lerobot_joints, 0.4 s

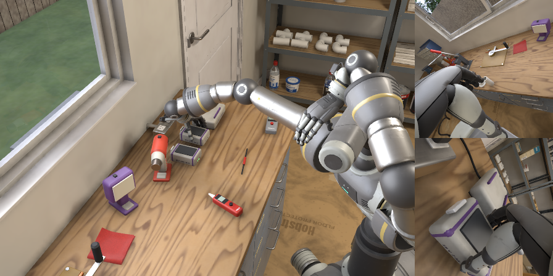R joints -35 116 10 51 104 -90 102, 435 -704 47, -24 24 -94, -71 -71 0, 68, tips 16 -3 105, 16 79 106, 3 78 105, -11 78 102, -23 73 92. L joints 167 17 -64 103 -66 115 -84, 366 -24 490, 0 0 -100, -100 0 0, 81, tips 13 10 103, 18 -89 104, 3 -89 105, -11 -90 102, -24 -88 86. Torso joints 171. Camera 954 702 1179, -30 -73 -61, -92 39 -3
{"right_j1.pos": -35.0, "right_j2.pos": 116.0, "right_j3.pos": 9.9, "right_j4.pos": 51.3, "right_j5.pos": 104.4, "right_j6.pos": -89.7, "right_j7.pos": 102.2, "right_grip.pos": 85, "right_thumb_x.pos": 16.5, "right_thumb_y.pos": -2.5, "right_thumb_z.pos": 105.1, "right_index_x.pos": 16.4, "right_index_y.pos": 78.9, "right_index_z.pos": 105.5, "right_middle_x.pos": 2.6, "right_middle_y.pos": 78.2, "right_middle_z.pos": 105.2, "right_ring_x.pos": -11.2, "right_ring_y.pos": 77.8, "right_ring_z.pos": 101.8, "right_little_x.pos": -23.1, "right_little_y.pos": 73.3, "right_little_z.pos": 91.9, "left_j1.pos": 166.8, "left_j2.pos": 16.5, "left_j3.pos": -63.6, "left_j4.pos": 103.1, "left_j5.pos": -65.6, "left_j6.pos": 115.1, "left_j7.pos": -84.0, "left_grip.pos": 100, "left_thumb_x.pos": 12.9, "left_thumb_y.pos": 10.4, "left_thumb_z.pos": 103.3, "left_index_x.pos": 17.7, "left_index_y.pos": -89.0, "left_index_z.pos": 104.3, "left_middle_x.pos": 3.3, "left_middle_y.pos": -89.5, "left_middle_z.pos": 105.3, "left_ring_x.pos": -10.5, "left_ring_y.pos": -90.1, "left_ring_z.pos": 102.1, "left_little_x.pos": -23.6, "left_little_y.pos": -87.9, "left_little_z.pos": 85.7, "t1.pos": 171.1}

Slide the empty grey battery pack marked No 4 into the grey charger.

{"right_j1.pos": -2.8, "right_j2.pos": 111.7, "right_j3.pos": -6.4, "right_j4.pos": 67.2, "right_j5.pos": 94.8, "right_j6.pos": -90.1, "right_j7.pos": 105.6, "right_grip.pos": 66, "right_thumb_x.pos": 12.4, "right_thumb_y.pos": 44.4, "right_thumb_z.pos": 100.1, "right_index_x.pos": 17.3, "right_index_y.pos": 52.3, "right_index_z.pos": 104.5, "right_middle_x.pos": 3.4, "right_middle_y.pos": 57.6, "right_middle_z.pos": 102.2, "right_ring_x.pos": -10.2, "right_ring_y.pos": 69.2, "right_ring_z.pos": 101.8, "right_little_x.pos": -23.1, "right_little_y.pos": 73.3, "right_little_z.pos": 91.9, "left_j1.pos": 166.9, "left_j2.pos": 16.6, "left_j3.pos": -63.7, "left_j4.pos": 103.1, "left_j5.pos": -65.6, "left_j6.pos": 115.1, "left_j7.pos": -84.1, "left_grip.pos": 100, "left_thumb_x.pos": 12.9, "left_thumb_y.pos": 10.4, "left_thumb_z.pos": 103.3, "left_index_x.pos": 17.7, "left_index_y.pos": -89.0, "left_index_z.pos": 104.3, "left_middle_x.pos": 3.3, "left_middle_y.pos": -89.5, "left_middle_z.pos": 105.3, "left_ring_x.pos": -10.5, "left_ring_y.pos": -90.1, "left_ring_z.pos": 102.1, "left_little_x.pos": -23.6, "left_little_y.pos": -87.9, "left_little_z.pos": 85.7, "t1.pos": 170.8}
